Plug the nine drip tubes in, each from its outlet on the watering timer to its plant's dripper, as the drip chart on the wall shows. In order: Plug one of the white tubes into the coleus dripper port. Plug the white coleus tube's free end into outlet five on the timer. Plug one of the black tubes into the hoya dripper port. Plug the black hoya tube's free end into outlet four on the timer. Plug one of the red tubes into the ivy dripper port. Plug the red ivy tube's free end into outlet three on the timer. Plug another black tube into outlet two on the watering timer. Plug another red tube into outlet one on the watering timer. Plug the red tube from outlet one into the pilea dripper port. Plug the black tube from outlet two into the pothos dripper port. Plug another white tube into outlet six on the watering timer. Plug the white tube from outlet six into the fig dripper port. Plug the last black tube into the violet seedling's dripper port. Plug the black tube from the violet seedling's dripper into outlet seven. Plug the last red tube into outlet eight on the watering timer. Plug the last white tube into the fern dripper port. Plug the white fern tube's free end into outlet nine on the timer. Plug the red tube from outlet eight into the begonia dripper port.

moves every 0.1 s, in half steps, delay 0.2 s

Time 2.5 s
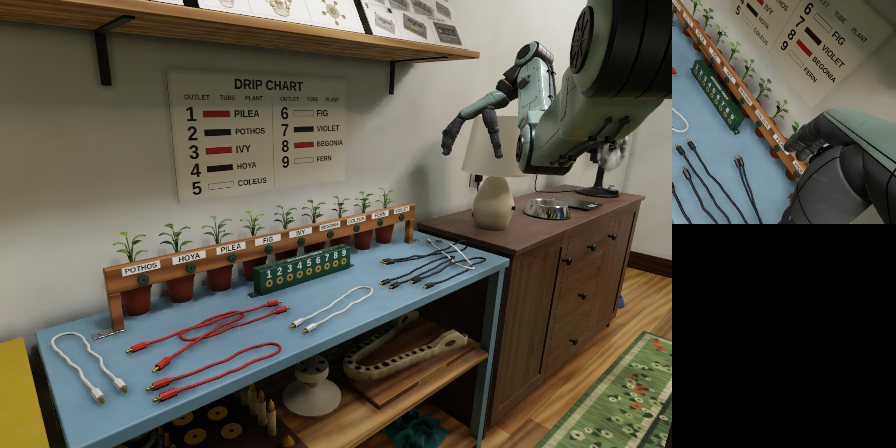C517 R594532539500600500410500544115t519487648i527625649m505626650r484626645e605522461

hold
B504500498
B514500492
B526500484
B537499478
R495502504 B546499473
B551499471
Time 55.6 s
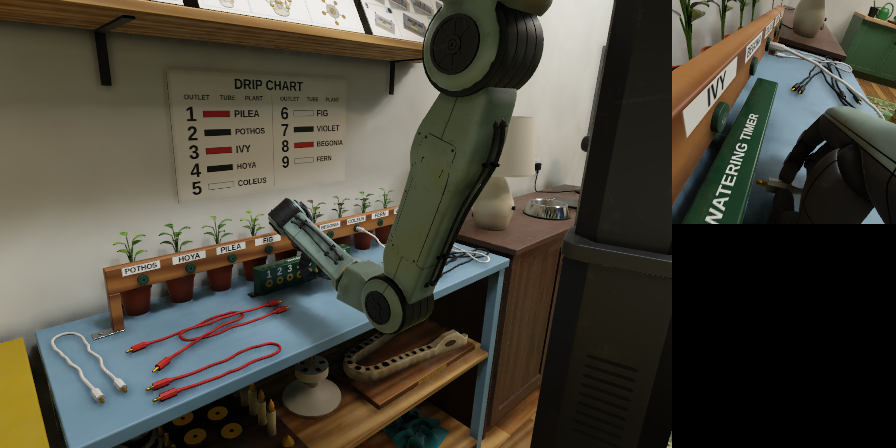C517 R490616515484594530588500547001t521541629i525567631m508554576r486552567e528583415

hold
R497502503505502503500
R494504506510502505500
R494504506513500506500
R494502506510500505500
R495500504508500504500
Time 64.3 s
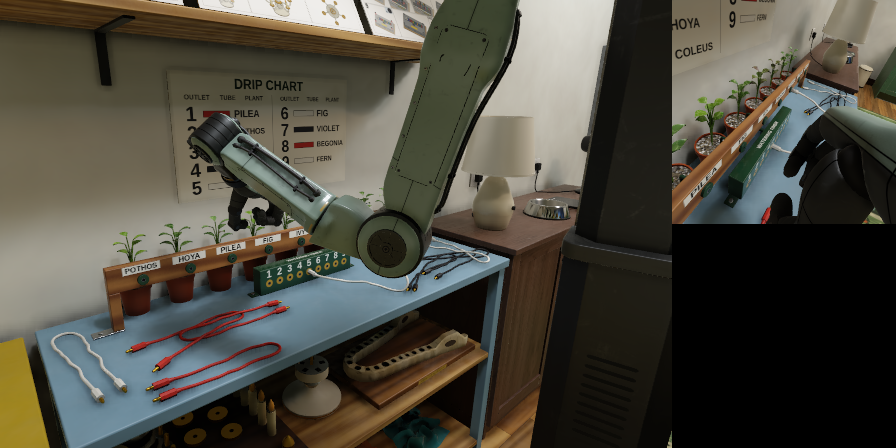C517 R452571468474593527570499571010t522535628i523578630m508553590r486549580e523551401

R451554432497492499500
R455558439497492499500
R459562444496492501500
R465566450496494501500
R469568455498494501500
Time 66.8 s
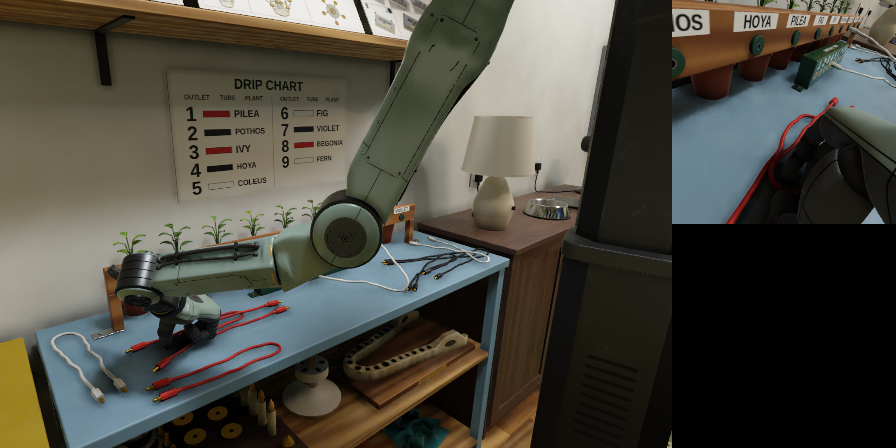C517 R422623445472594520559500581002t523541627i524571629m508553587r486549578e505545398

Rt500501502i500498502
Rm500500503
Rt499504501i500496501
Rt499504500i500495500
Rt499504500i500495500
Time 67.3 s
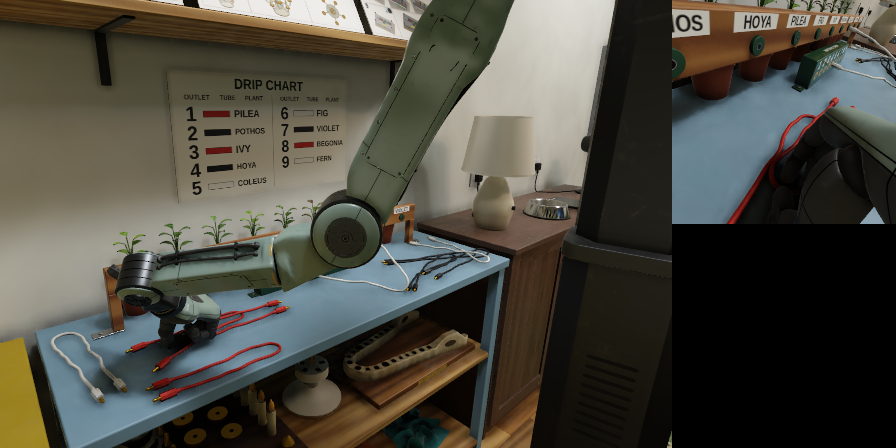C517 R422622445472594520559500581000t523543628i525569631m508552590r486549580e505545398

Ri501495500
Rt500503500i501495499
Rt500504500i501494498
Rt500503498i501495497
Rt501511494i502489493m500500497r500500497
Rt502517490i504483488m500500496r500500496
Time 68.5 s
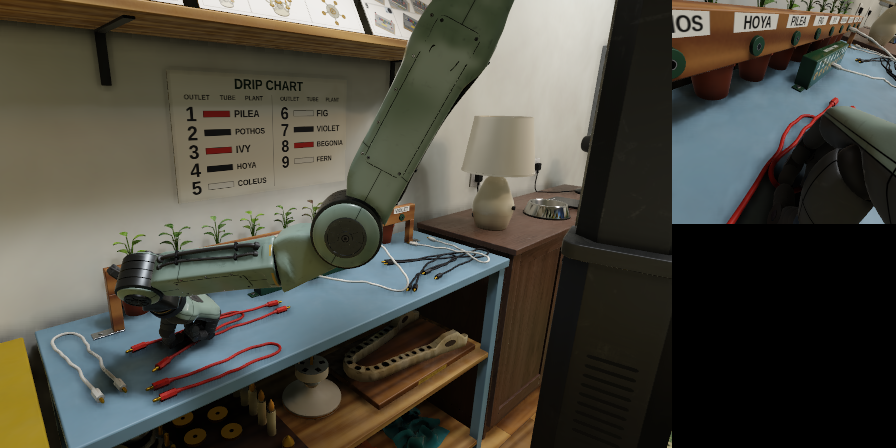C517 R422622445472594520559500581000t523545628i525564631m508553583r486549574e505545398

R502488499r500501497
R501470502500498500500m500500497r500501497
R503448503500494500500t502515491i503485490m500501497r500501497
R509432503500492500500t501511494i502489493m500501497r500501497
R512424505500490500500t501510495i502490494m500501498r500501498
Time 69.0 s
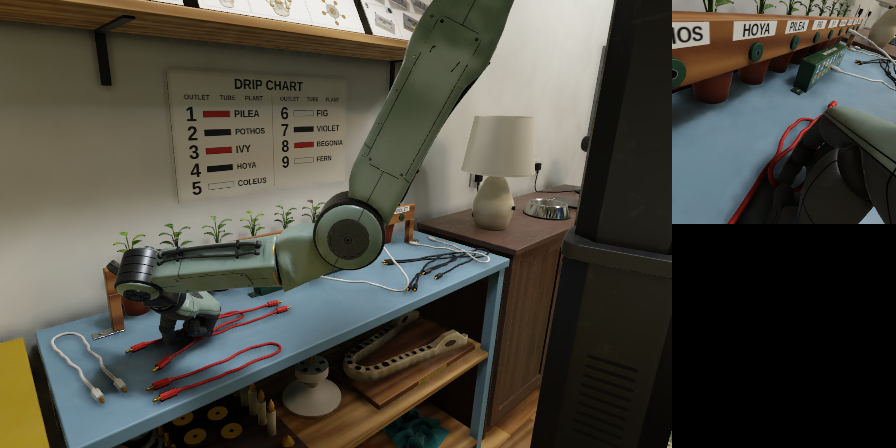C517 R422619445472594520558500581000t523545629i525564631m508553578r486550570e507546398

R514422506500488500500t501512494i502488493m500501499r500501499
R520422510500488500500t501514492i502486491
R526422517501486502500t501516491i502484489
R533424523500486500500t502518490i503483488
R538424526502486499500t502519489i503481487
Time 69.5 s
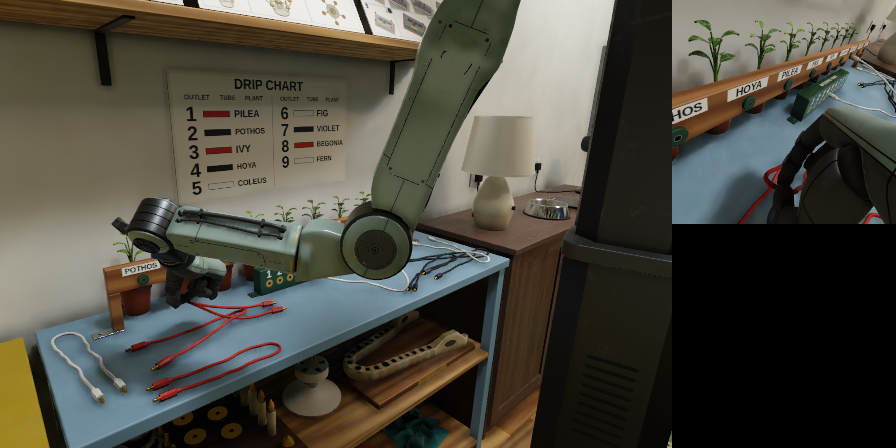C517 R427596447470594516549501587000t523545629i526564632m508554575r486552567e519550397

R540426527502484499500m500500501
R543428528500484500500
R543428530500486500500
R541430529502486499500
R541432529502486499500
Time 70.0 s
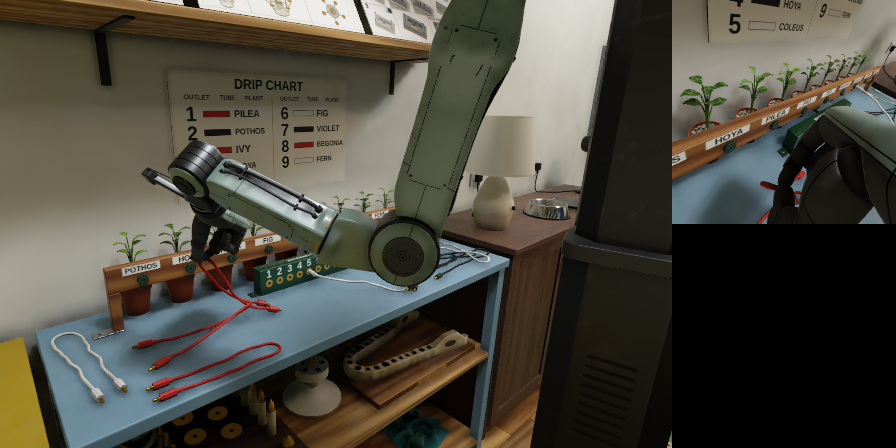C517 R438575454467594511535501594000t523546629i525563632m508554576r486552567e529552398

R540432527500486500500
R538434528500488500500
R536436528502488499500
R533444525502490499500
R527454519500492500500
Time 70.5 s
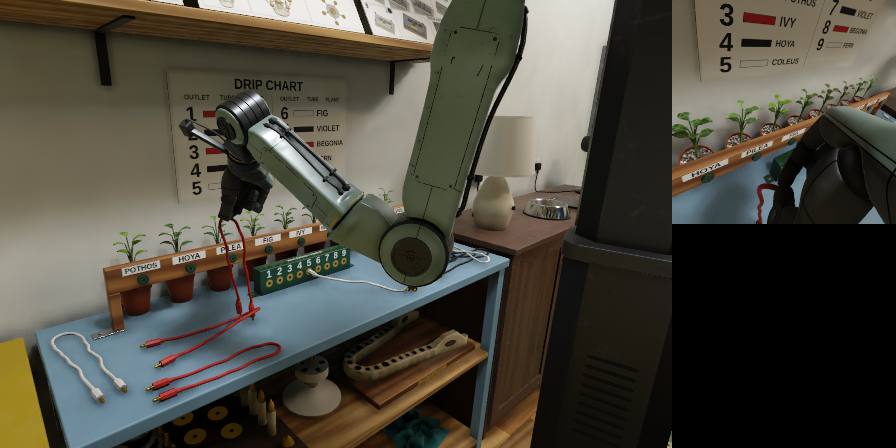C517 R449556461466594507522501598000t523546629i525563632m508554576r486552567e531553400

R514474510
Rt502518490i504483488
Rt502516491i503484489m500500499
Rt501512494i502488493r500501499
R500500500502500499500t501510495i502490494
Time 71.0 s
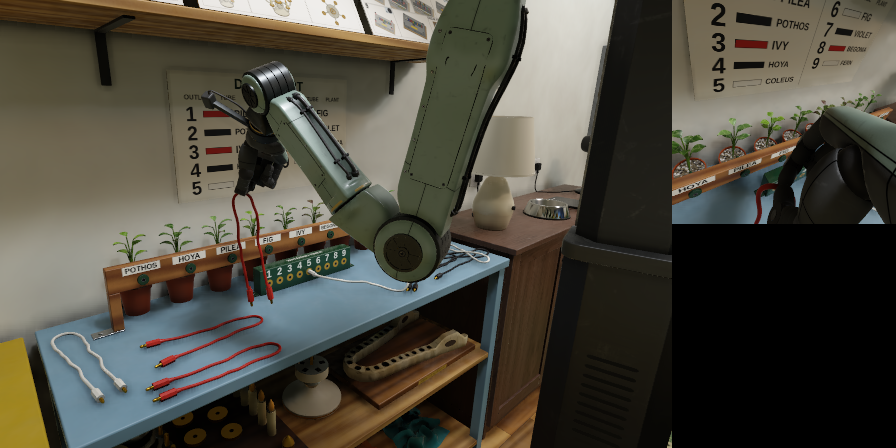C517 R454548465466594505517501599000t523546629i525564632m508554576r486552567e530552402

hold
Rr500499501
hold
hold
Rm500500501
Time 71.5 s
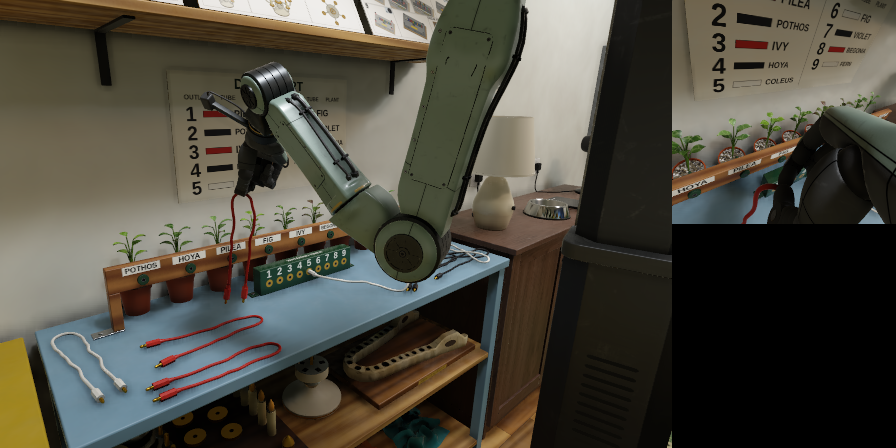C517 R453549465466594506517500599000t523545629i525564632m508554575r486552567e530552401

hold
R511508503500504500500
R528526510500512500500
R540538514500518500500
R547542516500520500500
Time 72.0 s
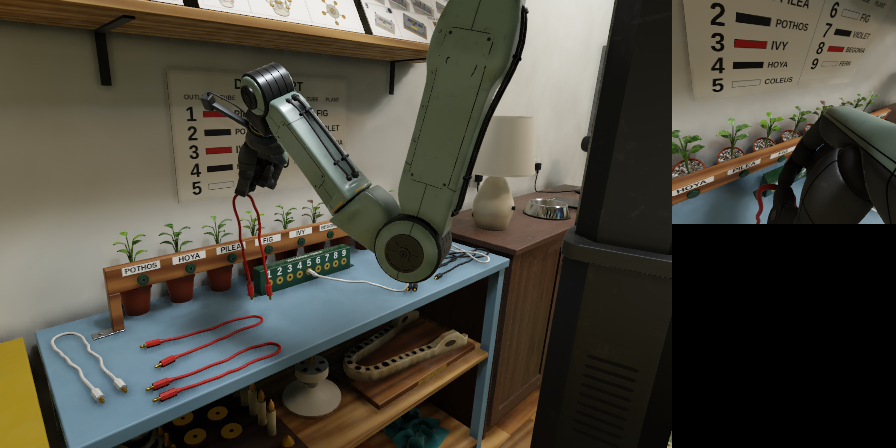C517 R455550465466594507520500598000t523545629i525564632m508554576r486552567e533553400

R544542511502520499500
R535546504502522499500
R514544485499518498500
R486536464499512498500
R467528450500508500500
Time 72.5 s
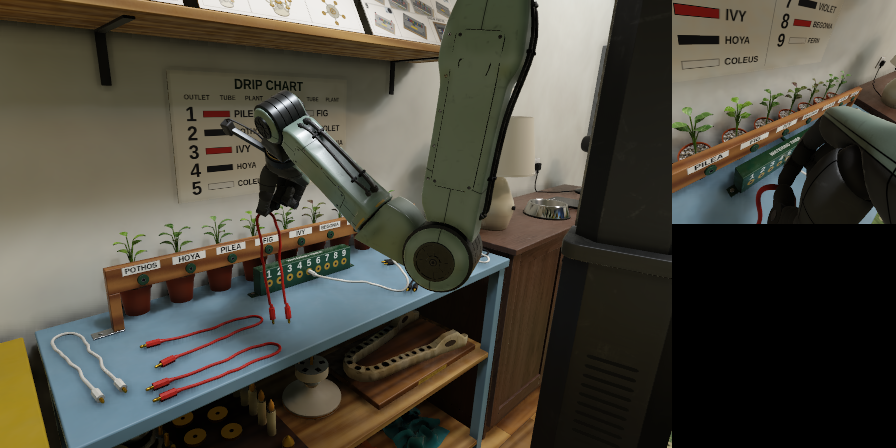C517 R466562468468594513538500592000t522545629i525564632m508554576r486552567e542554396

R462528447500506500500t501511494i502489493
R460530448500506500500t502513493i503487492
R463530449500506500500t502515492i503486490
R465536450497504499500t502516491i504484489
R466542454497504499500t502518489i504482487
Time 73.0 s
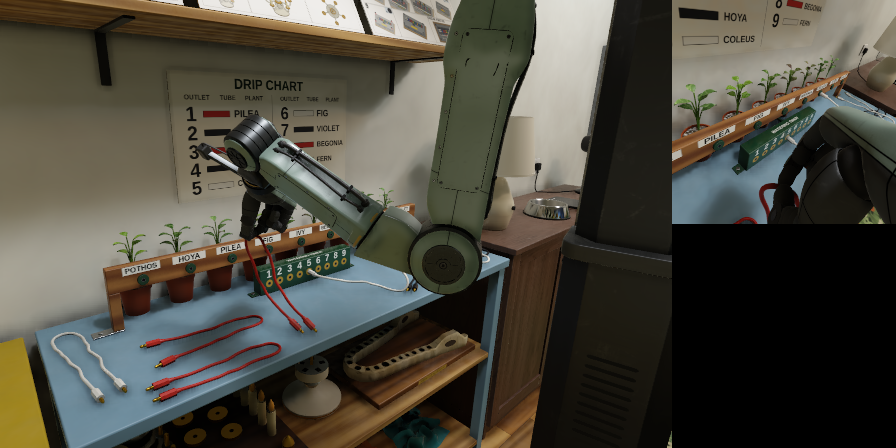C517 R457571454470594517545499589000t522545629i525564632m508554576r486552567e540554395

R467546456498504501500t502520488i504481486
R469550457t503520488
R473554461498502501500
R476556464498504501500
R476558464
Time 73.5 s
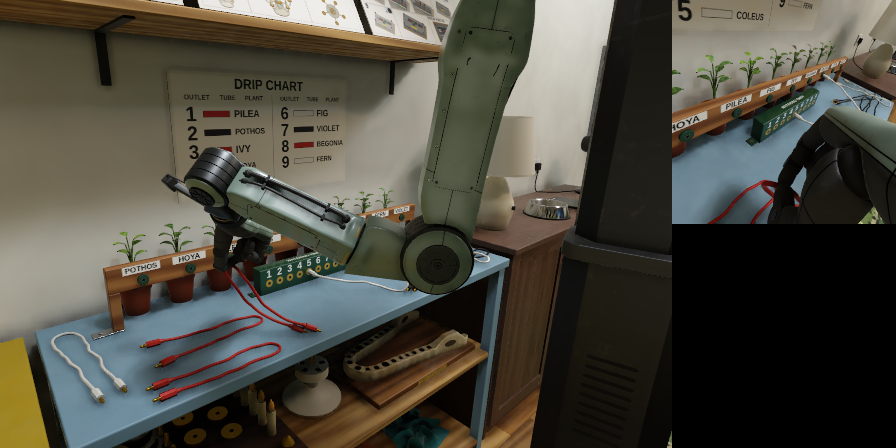C517 R448584442471594518549499587000t523546629i525564632m508554576r486552567e536554394

R474558466498502501500
R478558469
R481558475500502500500
R485558480
R488558483498502501500
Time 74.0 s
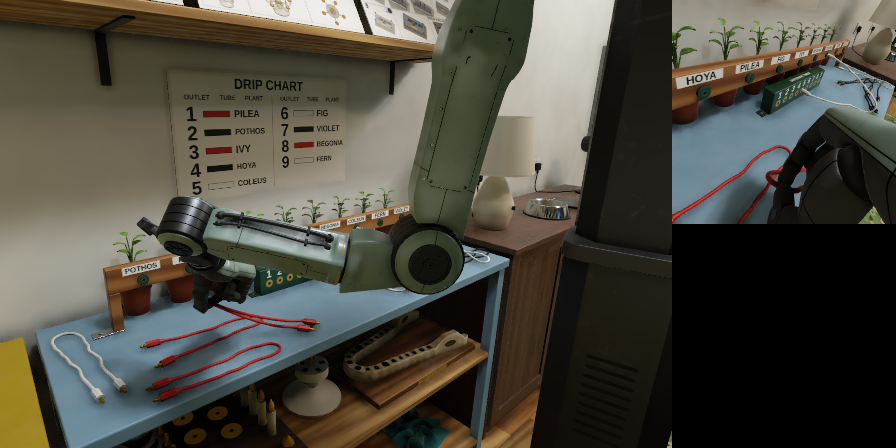C517 R442598433471594518551499586000t523546629i525564632m508554576r486552567e532553394

R491558486
R493556490
R496552493
R496548493
R498536494500502500500
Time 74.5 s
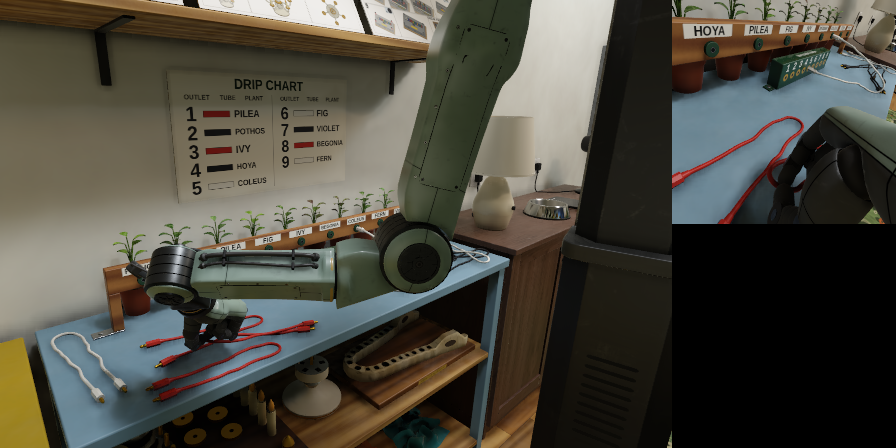C517 R439616429471594519553499585000t523546629i525564632m508554576r486552567e527552393

hold
R500502500t502518490i503482488
Rt503519489i504482487
Rt503519488i504481486
hold
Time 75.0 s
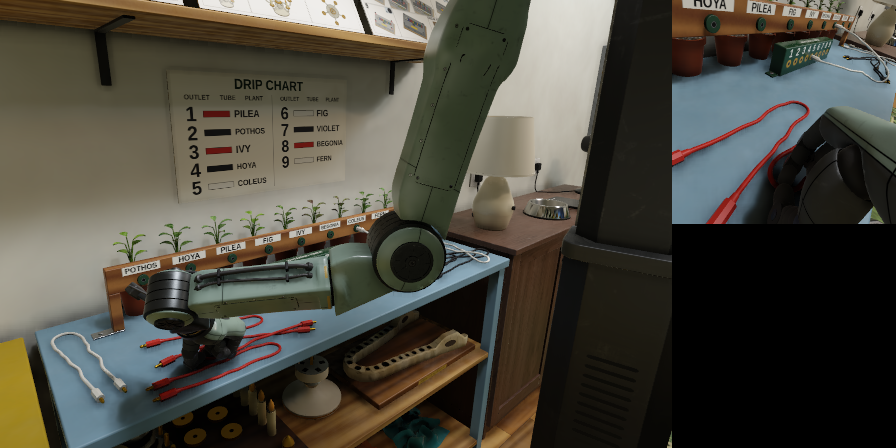C517 R438622428471594519553499585000t523546629i526564632m508554576r486552567e525552393

R503484503500496500500
R509458508498492501500
R513436513498492501500t502518490i504483488
R516428516500490500500t502515491i503485490m500500499
R516426516500488500500t502517490i504483489
R513424515500488500500t502519489i504482487
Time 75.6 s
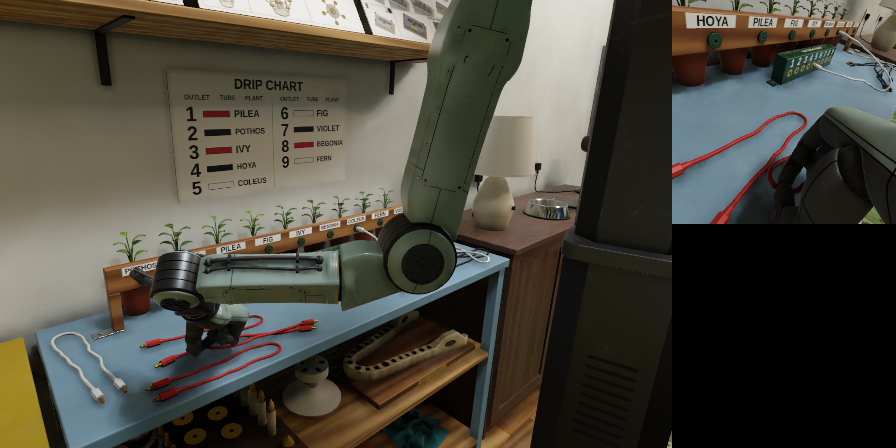C517 R440612430470594516549500587000t522546629i525564632m508554576r486552567e533553393

R514426518500488500500t503520488i504481486
R517428522500488500500m500500501
R521430525502488499500
R522432531503486501500
R526436534500484500500
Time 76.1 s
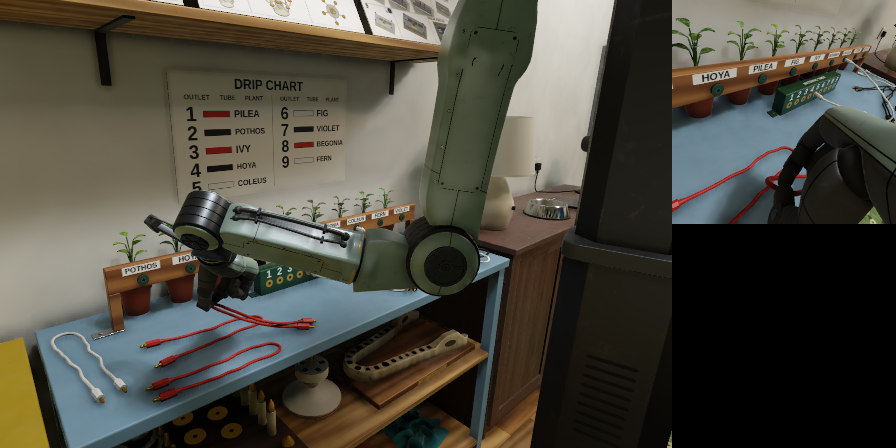C517 R444591435468594512538501593000t522546629i525564632m508554575r486552567e540554394

R527438538500482500500
R528440541502482499500
R531444543502484499500
R531446545501484502500
R532448547501482502500
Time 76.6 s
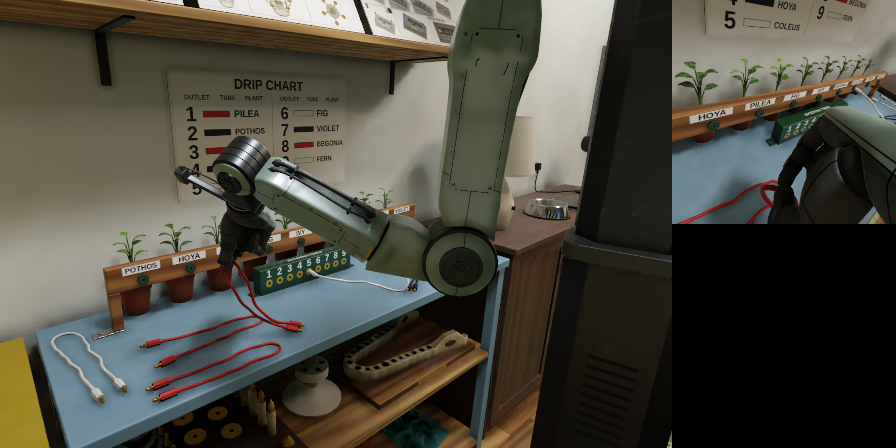C517 R452574445467594507522501598000t523546629i525564632m508554576r486552567e546554394

R532452548502482499500
R533460550502484499500
R532470553502486499500
R532476553502488499500
R531482551501490502500
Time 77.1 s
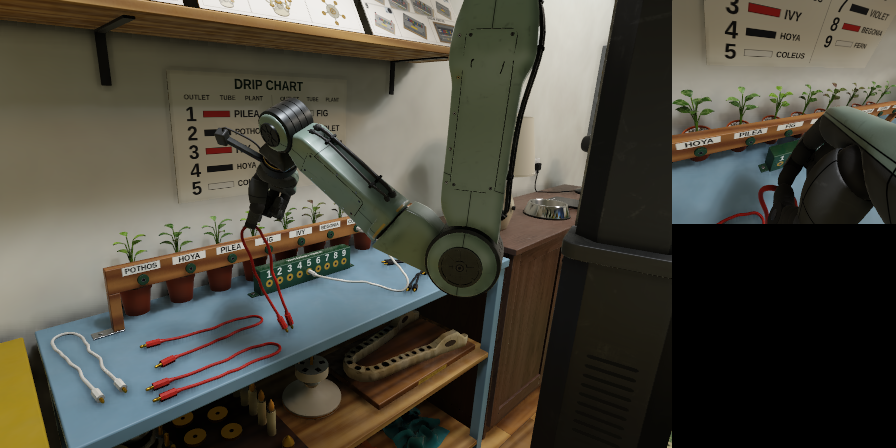C517 R461561458466594501505501600000t523546629i525564632m508554576r486552567e547554393

R527486546501490502500
R519490532502492499500
R508496512
hold
Rt502515491i503484490m500500499
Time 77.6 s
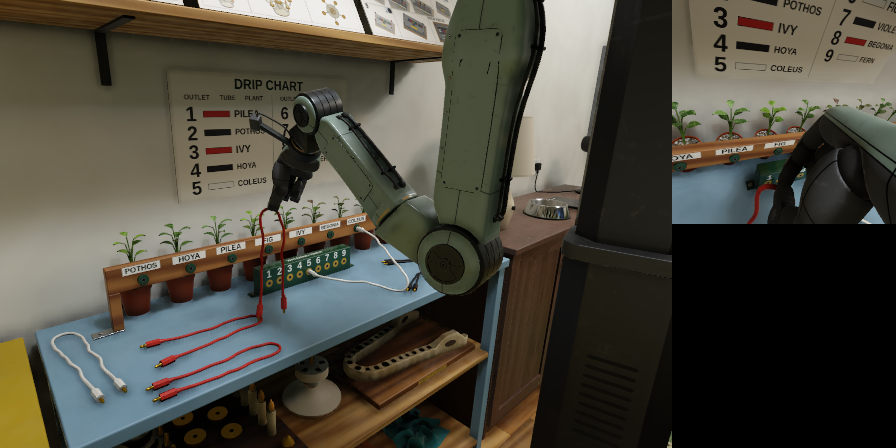C517 R467557469466594498495501600000t523546629i525564632m508554576r486552567e546554394

Rt501511494i502488493m500500498r500501499
Rt501510495i502490494m500500499
hold
Rm500500501r500500501
hold
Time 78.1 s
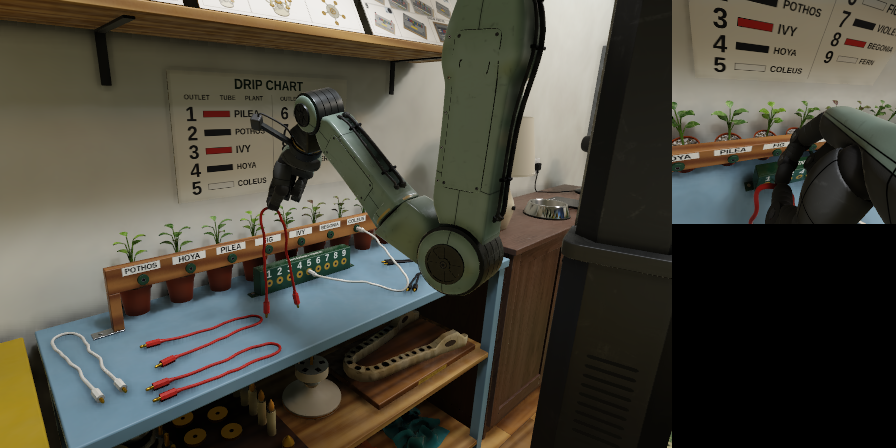C517 R467557469466594498496500600000t524545630i528563632m508554574r486552566e546554394

hold
Ri501490493
hold
hold
hold
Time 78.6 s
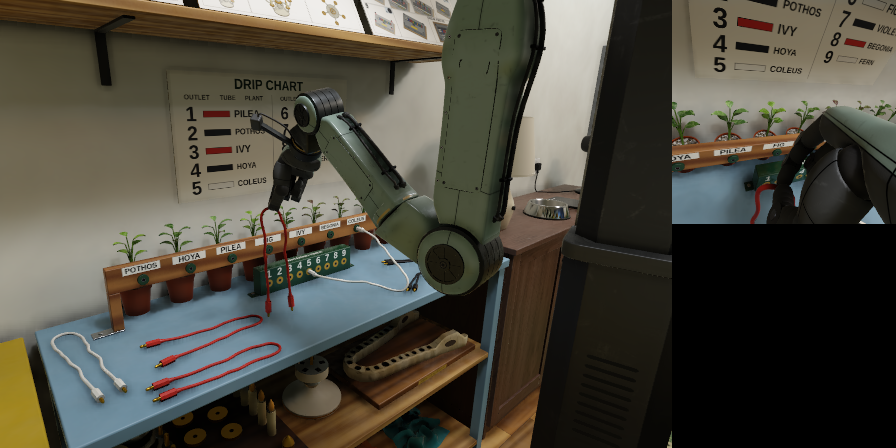C517 R467557469466594498496500600000t523546630i526564632m508554575r486552567e546554394

hold
hold
hold
hold
hold
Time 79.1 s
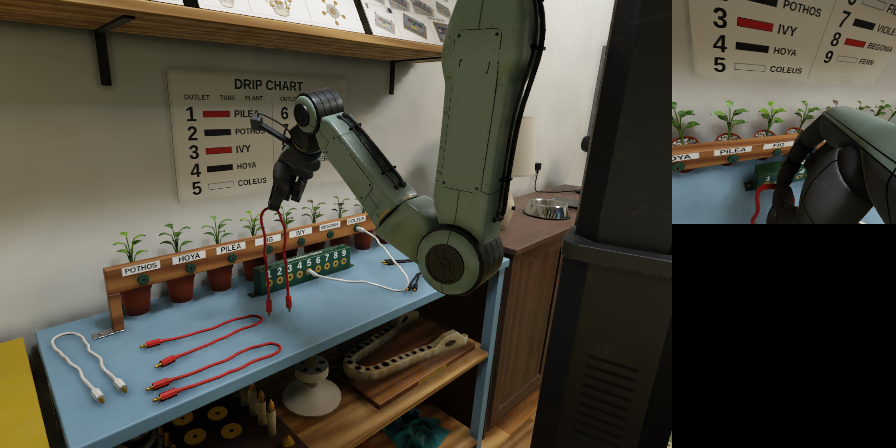C517 R467557469466594498496500600000t523546630i526564632m508554575r486552567e546554394

hold
hold
hold
R499502511500504500500
R497506522500508500500
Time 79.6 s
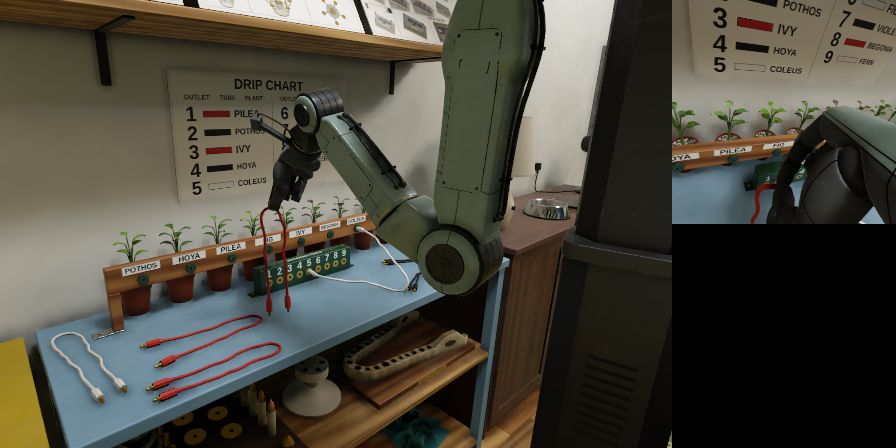C517 R467557469466594498496500600000t523546630i526564632m508554575r486552567e546554394

R496506527500508500500
R496506527500508500500
R498506526500510500500
R497506524502510499500
R497506524502508499500
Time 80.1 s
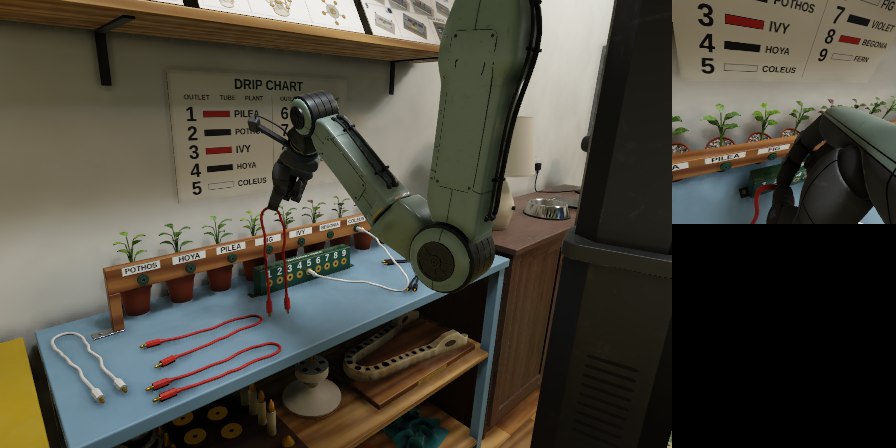C517 R467559475466594500502501600000t523546630i526563632m508554575r486552567e543554396

R497508522500508500500
R492514507500506500500
R486518488502504499500
R483520472502504499500
R481522462
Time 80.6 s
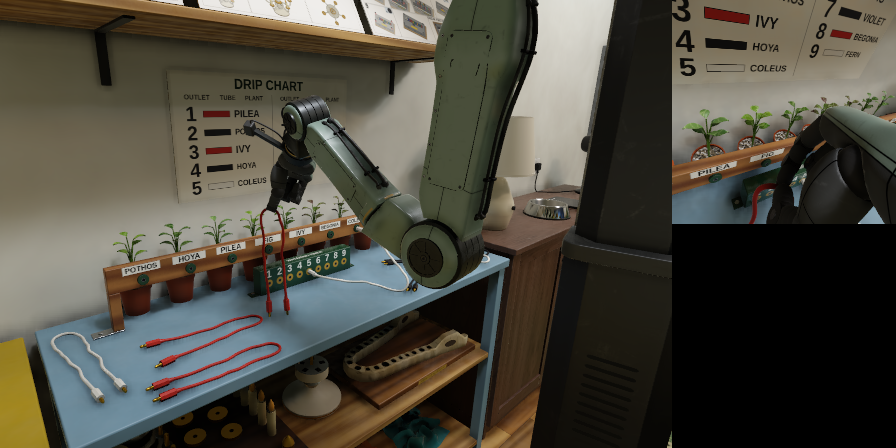C517 R465562480466594503510500600000t523546630i527564632m508554575r486552567e541554398

R480524456t500511494i501489493
R476524453498498501500t500510494
R475526447498496501500i499490493
R474528445i496491494
R474530445500496500500t498511494i497490493
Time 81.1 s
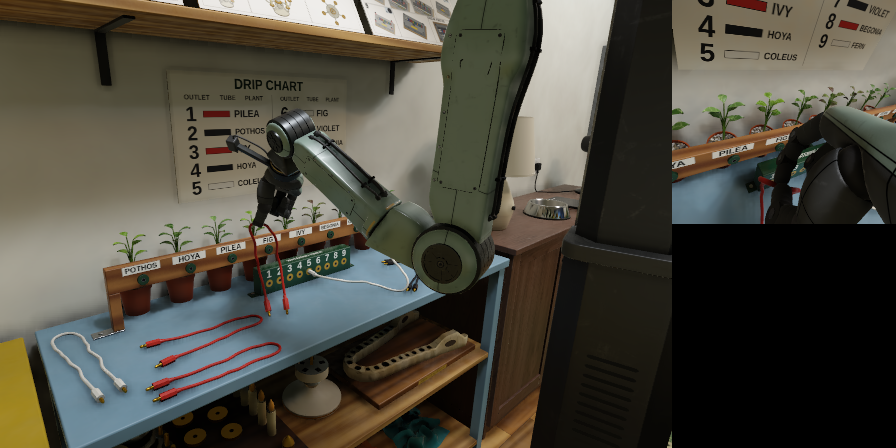C517 R460567470466594504511500599000t526545630i531563632m508554575r486552567e544554395

R475534447t502513493i503487492
R475536449i503488492
R478540450498496501500t501511494i502489493
R479546454t502513493i503487492
R480550456i503488492
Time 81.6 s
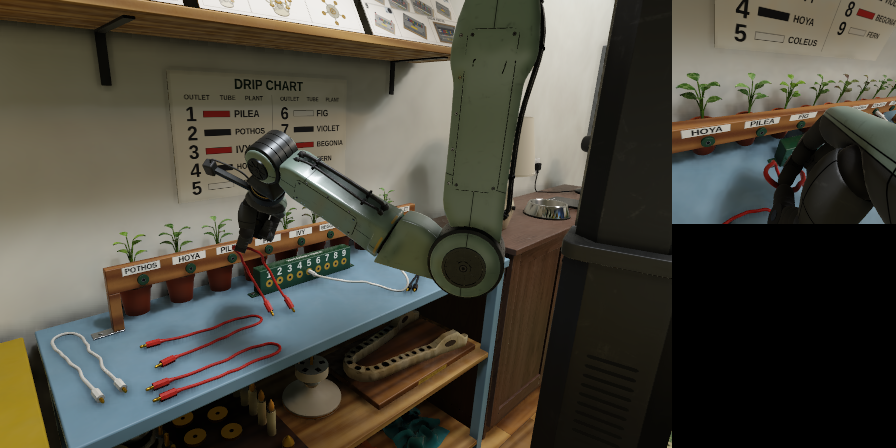C517 R452577453466594504508499600000t522545629i525563632m508554575r486552567e549554392

R480552458498496501500t501510495i502490494
R481556462
R484556463t502512493i503488492
R485556465501498502500t501511494i502489493
R486556469t501510495i502490494
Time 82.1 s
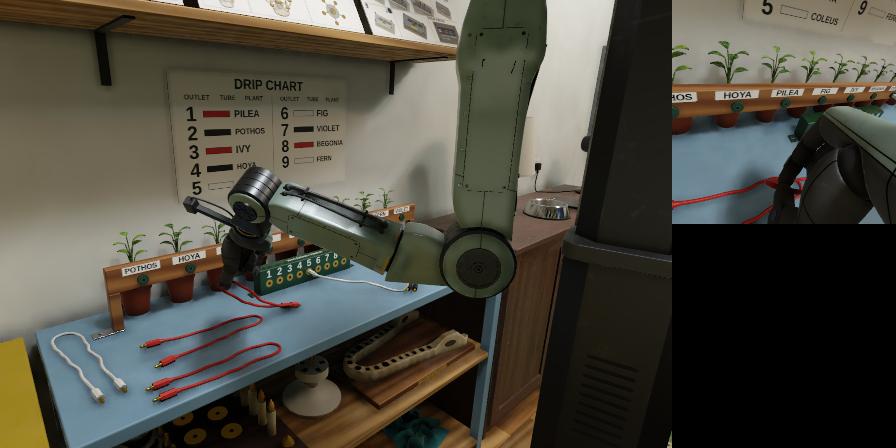C517 R447592441466594502506500600000t522545629i525564632m508554575r486552567e551554393

R487556473498498501500t501511494i502489493
R488556476t502513493i503487492
R492556482t502515492i503486490
R493556485t502517491i503484489
R493554485t502518489i504482487
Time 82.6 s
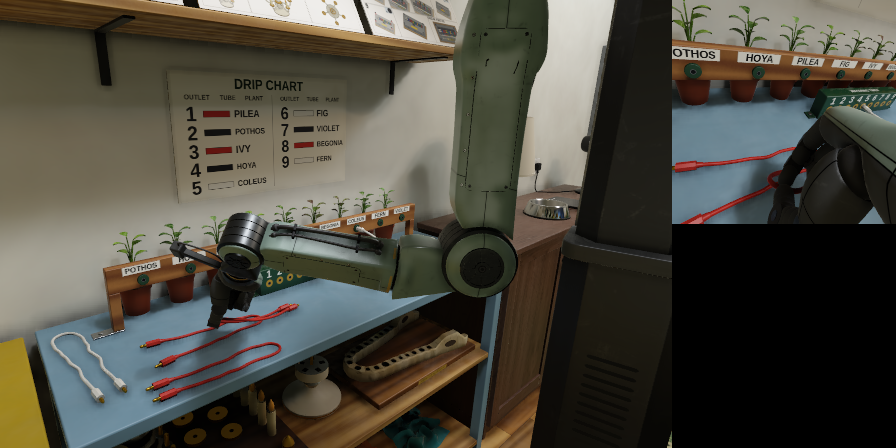C517 R443608434466594502505500600000t522545629i525563632m508554575r486552567e551554393

R496550487t503520488i504481486
R496544489
R498526494t502518489i503482487
Rt502516491i503484489
R500500500t502514492i503485490
